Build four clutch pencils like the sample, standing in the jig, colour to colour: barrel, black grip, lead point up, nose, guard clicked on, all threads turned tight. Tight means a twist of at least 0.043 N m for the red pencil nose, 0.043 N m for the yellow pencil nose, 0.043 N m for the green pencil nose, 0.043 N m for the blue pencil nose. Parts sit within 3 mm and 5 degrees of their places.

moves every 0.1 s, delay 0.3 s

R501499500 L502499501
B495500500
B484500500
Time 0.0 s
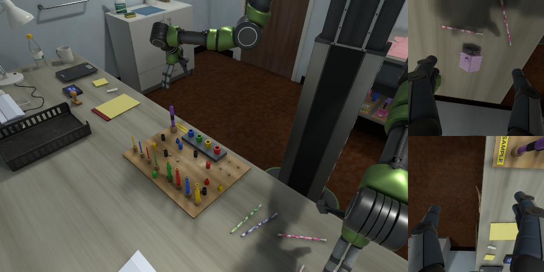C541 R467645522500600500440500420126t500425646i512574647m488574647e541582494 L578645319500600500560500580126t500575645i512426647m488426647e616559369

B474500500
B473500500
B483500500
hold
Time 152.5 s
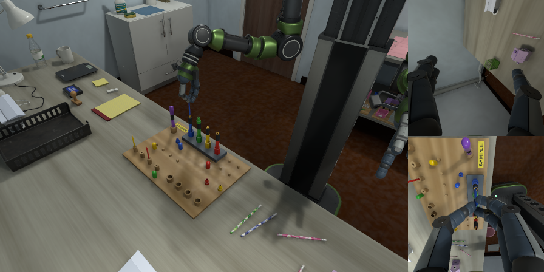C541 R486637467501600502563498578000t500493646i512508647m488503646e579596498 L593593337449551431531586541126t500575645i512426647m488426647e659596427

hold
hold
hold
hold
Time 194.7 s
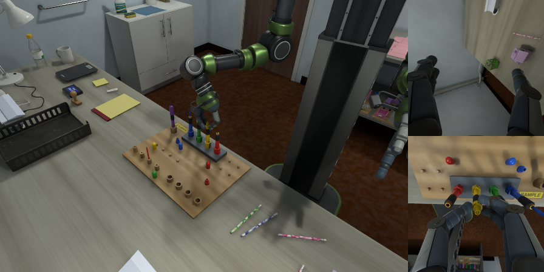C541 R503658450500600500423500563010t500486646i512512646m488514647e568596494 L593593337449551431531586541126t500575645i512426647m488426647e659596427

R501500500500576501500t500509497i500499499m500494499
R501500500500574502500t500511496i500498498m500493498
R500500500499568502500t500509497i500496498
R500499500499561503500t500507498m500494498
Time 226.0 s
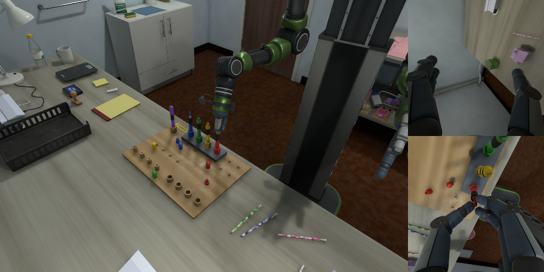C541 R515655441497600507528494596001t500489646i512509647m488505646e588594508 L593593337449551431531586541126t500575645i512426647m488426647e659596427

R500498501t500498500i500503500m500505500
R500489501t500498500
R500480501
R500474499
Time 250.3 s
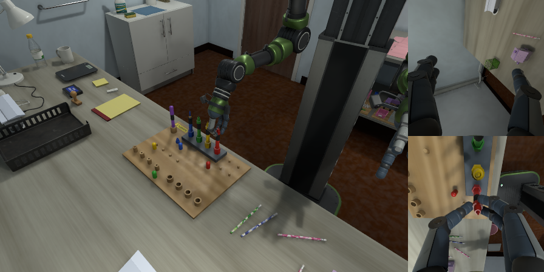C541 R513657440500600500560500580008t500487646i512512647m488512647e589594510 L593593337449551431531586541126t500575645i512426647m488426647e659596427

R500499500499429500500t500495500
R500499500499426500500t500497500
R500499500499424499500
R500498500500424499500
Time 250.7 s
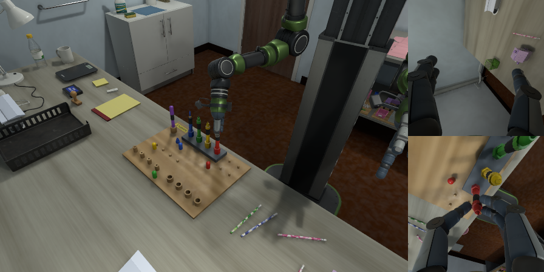C541 R513658441500600501502499600016t500483646i512516647m488516647e586595505 L593593337449551431531586541126t500575645i512426647m488426647e659596426

R500498501500435498500t500506500i500494500m500494500
R501498501500458499500
R501499501500491499500t500506500i500494500m500494500
R501500501501528500500t500506499i500494499m500493499
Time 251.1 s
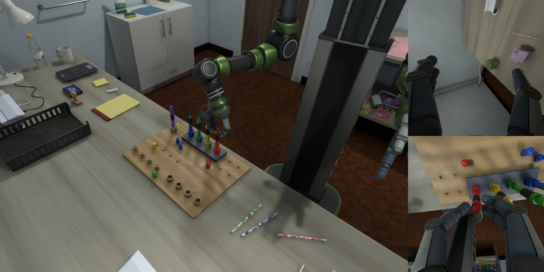C541 R513657441499600500424500565019t500481646i512517647m488518647e575596497 L593593337449551431531586541126t500575645i512426647m488426647e659596427

R501500501501556500500t500501499i500494499m500498499
R501501501500571500500t500502499i500498499m500497499
R501500501500576501500t500506498i500497499m500495498
R500500501499577501500t500510496i500496498m500493497
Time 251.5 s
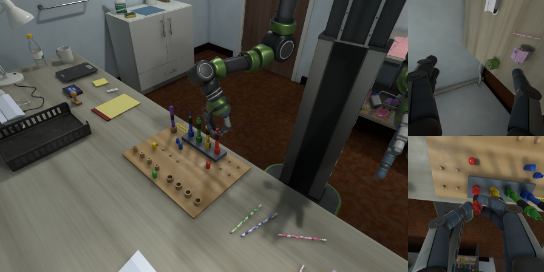C541 R513657441500600500421500561008t500486646i512511647m488513648e571596495 L593593337449551431531586541126t500575645i512426647m488426647e659596427

R500500500499574501500
R500500500499567502500t500508497i500495498
R500500500499561502500t500507498m500494498
R500499500499544502500t500503499i500498499m500497499
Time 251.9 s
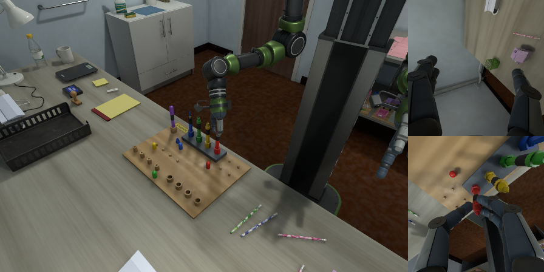C541 R513658441501600501496499600007t500487645i512510647m488512647e583595502 L593593337449551431531586541126t500575645i512426647m488426647e659596427

Rt500499500i500501500m500501500
R501499500500495501500t500498500i500502500m500502500
R501499500500469500500t500497500i500503500m500503500
R501499501500451500500t500496500i500504500m500504500
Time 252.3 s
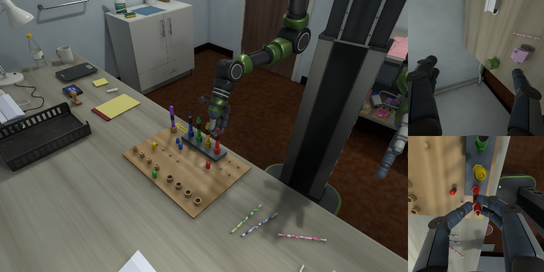C541 R513657441501600500558500582007t500487645i512510647m488512647e589594509 L593593337449551431531586541126t500575645i512426647m488426647e659596427

R500499500499438500500t500495500i500507500m500505500
R500499500499431500500t500497500i500505500m500503500
R500499500499426500500
R500499500499425499500
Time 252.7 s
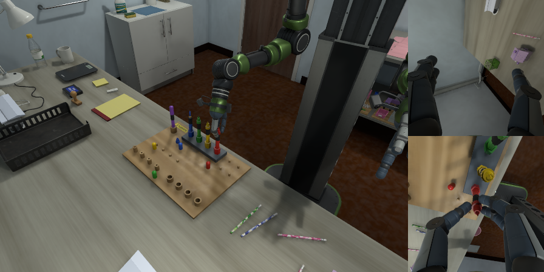C541 R513658441500600501527499596015t500483646i512514647m488516647e588594507 L593593337449551431531586541126t500575645i512426647m488426647e659596426

R500498500500425499500
R501498501500431499500t500505500i500495500m500494500
R501498501500451499500
R501499501500479499500t500505500i500495500m500494500
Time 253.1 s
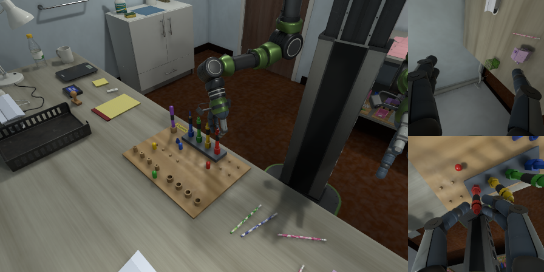C541 R513658441499600500445500584020t500481646i512518647m488518647e579596500 L593593337449551431531586541126t500575645i512426647m488426647e659596427

R501500501501518499500t500505500i500494500m500494500
R501500501501548500500t500501500i500495500m500498500
R501500501501568500500i500494500m500499499
R501500500500575501500t500504498i500498499m500496498
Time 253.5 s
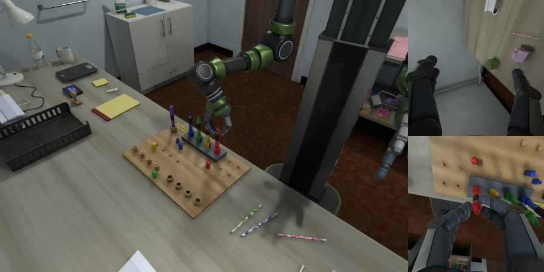C541 R513657441500600499411500547011t500485646i512513647m488513647e570596495 L593593337449551431531586541126t500575645i512426647m488426647e659596427

R500500500499577501500t500508497i500498498m500493497
R500500500499575501500t500510496i500497497
R500500500499569501500i500496498
R500500500499563502500t500508497i500495498
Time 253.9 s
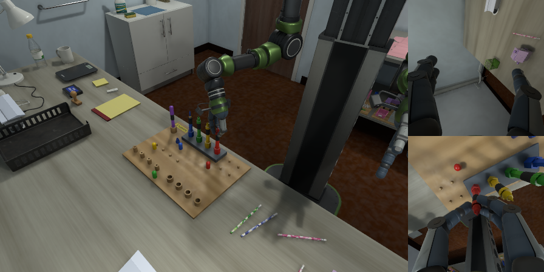C541 R513658441501600501468499595008t500486646i512510647m488512647e579596500 L593592337449551431531586541126t500575645i512426647m488426647e659596427

R500499500499550502500t500504499i500497499m500496499
R500499500499530502500t500500501i500499500m500499500
R500499500499504501500t500498500i500501500m500501500
R501499501500476500500t500497500i500503500m500503500
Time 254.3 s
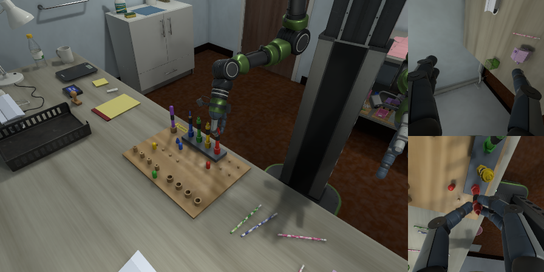C541 R513658441501600501546499589007t500487645i512511646m488511647e588594507 L593593337449551431531586541126t500575645i512426647m488426647e659596427

R501499501500456500500t500496500i500504500m500504500
R501499501500441500500t500496500i500506500m500506500
R500499500499433500500
R500499500499428500500
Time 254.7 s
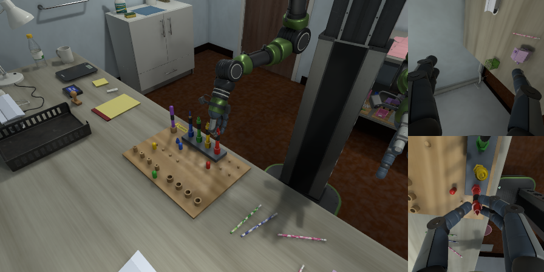C541 R513658441501600500547499588011t500484646i512513646m488513647e589594509 L593593337449551431531586541126t500575645i512426647m488426647e659596426

R500498500499426499500
R500498500499425499500
R500499501500426499500t500503500i500498500m500496500
R501499500500444499500t500506500i500495500m500494500
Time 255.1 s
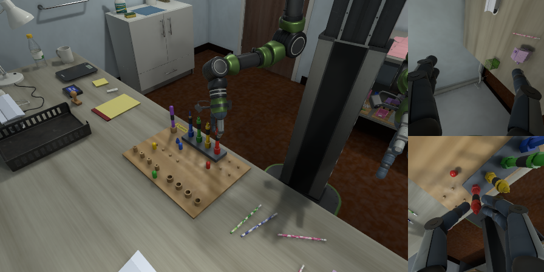C541 R513658441500600500472499596020t500481646i512518646m488518647e583595503 L593593337449551431531586541126t500575645i512426647m488426647e659596426

Rm500494499
R501499501501507499500t500506500i500495500m500494499
R501500501501540500500t500501500i500495500m500497500
R501500501500564500500i500495500m500499500
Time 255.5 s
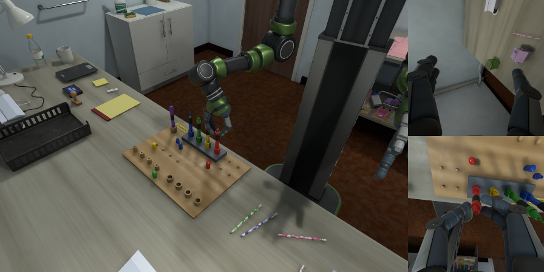C541 R513658441500600500413500549013t500485646i512515647m488515647e571596495 L593593337449551431531586541126t500575645i512426647m488426647e659596427

R501500501500573501500t500502499i500499500m500498499
R501500501499576501500t500506498i500499499m500496498
R500500501499576501500t500510496i500497498m500494497
R500500500499572501500i500496498m500494498
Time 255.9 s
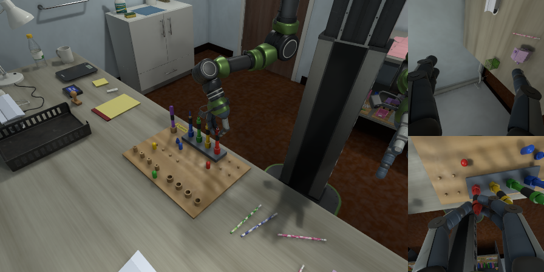C541 R513658441500600501442500581009t500485646i512511647m488513647e575596497 L593592337449551431531586541126t500575645i512426647m488426647e659596427

R500499500499566501500
R500499499499556502500i500495498
R500499499499537502500t500507498
hold
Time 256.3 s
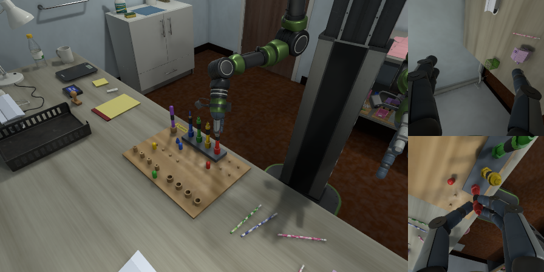C541 R513658441501600501524499597007t500488645i512511646m488512647e586595505 L593593337449551431531586541126t500575645i512426647m488426647e659596427

hold
hold
hold
Rt500505498i500496499m500495498
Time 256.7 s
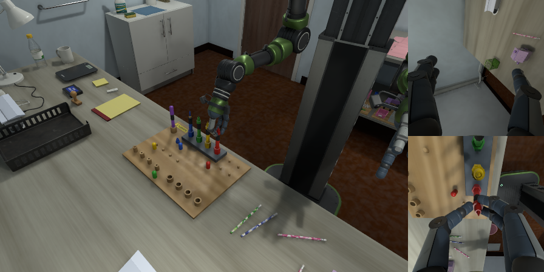C541 R513658440500600499561500579007t500488646i512511646m488512647e589594509 L593593337449551431531586541126t500575645i512426647m488426647e659596427

R501499502500496501500t500501500i500499500m500499500
R501499502500480500500t500499500i500501500m500501500
R501500502501462500500t500498500i500502500m500503500
R501500501500446499500t500497500i500504500m500504500
R500500500500436499500t500495500i500505500m500505500
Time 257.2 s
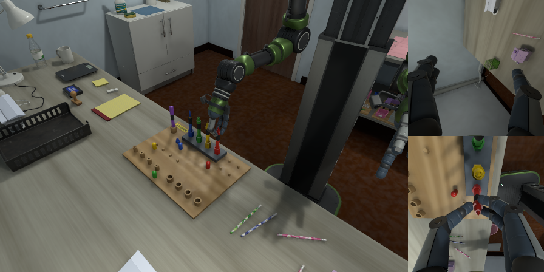C541 R513658440500600500561500579007t500487646i512512647m488513647e589594510 L593593337449551431531586541126t500575645i512426647m488426647e659596427

R500499499499430499500t500495500m500504500
R499498500499426500500m500502500
R500498500499425499500
R500498501500425499500
